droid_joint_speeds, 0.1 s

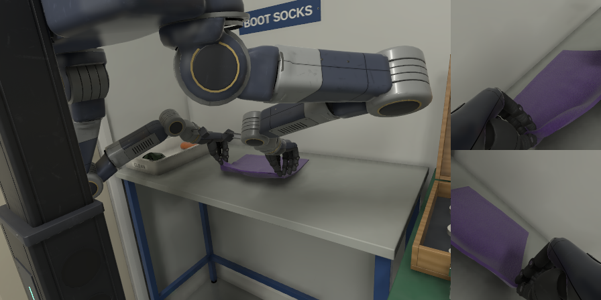R joints 39 77 -121 116 7 -68 99, 464 -85 51, 26 4 -96, 95 14 26, 0, tips 14 40 124, 21 48 125, 4 46 125, -13 47 121, -28 49 109. L joints 86 21 -107 119 1 -62 24, 468 144 54, 27 -3 -96, -95 13 -27, 0, tips 15 -38 125, 22 -53 126, 4 -52 127, -13 -47 122, -28 -49 109. Torso joints 606. Base. Camera -247 -522 384, 71 64 -29, 64 -76 -11

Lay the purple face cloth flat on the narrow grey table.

[0.08, -0.34, -0.47, 0.15, -0.80, -0.34, 0.32, 1.00, 0.000, 0.000, 0.000, 0.000, 0.000, 0.000, 0.000, 0.000, 0.000, 0.000, 0.000, 0.000, 0.000, 0.000, 0.000, 0.58, 0.65, -1.16, 0.15, -0.57, 0.55, 1.00, 1.00, 0.000, 0.000, 0.000, 0.000, 0.000, 0.000, 0.000, 0.000, 0.000, 0.000, 0.000, 0.000, 0.000, 0.000, 0.000, 0.000, 0.000, 0.000, 0.00]
